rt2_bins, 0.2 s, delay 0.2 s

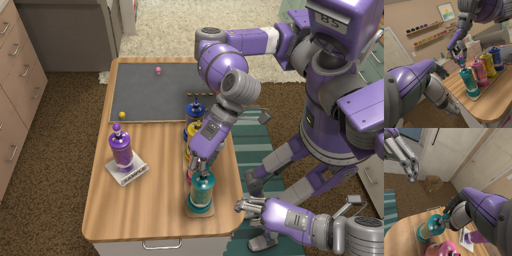R 466 167 224, 1 0 -100, 85 52 0, 14, tips 15 32 124, 24 60 125, 6 62 125, -10 43 56. L 381 321 224, 21 -36 -91, -80 47 -38, 85, tips 15 4 124, 24 -97 125, 7 -97 125, -10 -40 66. Base. Camera 622 542 849, -18 -62 -76, -97 23 5

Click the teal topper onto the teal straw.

0 128 128 126 128 128 128 230 126 112 133 129 135 130 128 133 130 128 128 128 128 128 128 128 128 128 28 128 128 128 128 128 128 128 128 128 128 128 128 128 128 128
